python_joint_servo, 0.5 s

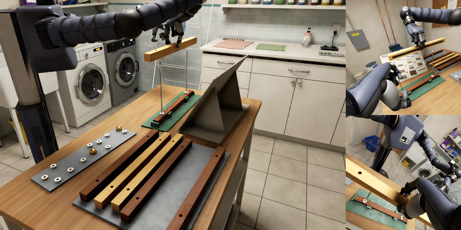R joints 99 42 -81 60 127 -115 -96, 538 -285 340, 0 0 -100, -62 78 0, 22, tips 15 28 124, 24 65 126, 6 65 125, -9 40 59, -21 38 54. L joints 73 28 -58 86 102 -61 -1, 556 -24 304, -25 -46 -85, -55 79 -26, 19, tips 17 -23 106, 17 -71 108, 6 -43 74, -10 -40 66, -21 -39 60. Torso joints 756. Base. Camera 161 -1287 550, 31 83 -46, 94 -35 -1
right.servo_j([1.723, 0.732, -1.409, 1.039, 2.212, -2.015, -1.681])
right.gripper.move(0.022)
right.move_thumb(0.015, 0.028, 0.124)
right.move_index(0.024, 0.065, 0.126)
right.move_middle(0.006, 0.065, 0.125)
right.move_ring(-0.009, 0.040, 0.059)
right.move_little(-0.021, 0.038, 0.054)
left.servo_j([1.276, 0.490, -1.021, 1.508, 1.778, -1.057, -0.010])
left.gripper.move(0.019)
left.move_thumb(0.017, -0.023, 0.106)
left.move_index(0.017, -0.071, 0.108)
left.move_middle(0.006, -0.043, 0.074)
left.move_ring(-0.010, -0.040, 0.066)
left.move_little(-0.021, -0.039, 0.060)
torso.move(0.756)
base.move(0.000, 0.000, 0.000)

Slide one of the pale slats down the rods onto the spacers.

right.servo_j([1.723, 0.741, -1.407, 1.045, 2.212, -2.017, -1.682])
right.gripper.move(0.007)
right.move_thumb(0.020, 0.067, 0.106)
right.move_index(0.021, 0.044, 0.118)
right.move_middle(0.005, 0.047, 0.117)
right.move_ring(-0.010, 0.040, 0.059)
right.move_little(-0.020, 0.038, 0.054)
left.servo_j([1.279, 0.485, -1.023, 1.507, 1.774, -1.055, -0.005])
left.move_middle(0.006, -0.044, 0.073)
base.move(0.000, 0.000, 0.086)
